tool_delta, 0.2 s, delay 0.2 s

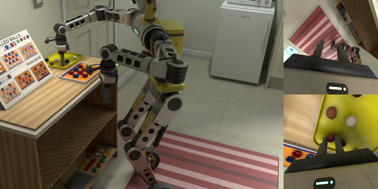R -465 809 1890, 0 100 0, -26 0 97, 24. L -136 698 1252, -10 99 -3, -29 0 96, 42. Base. Camera 851, 2 48 88, 100 -4 0

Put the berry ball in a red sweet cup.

R494490476500500500498 B500500500
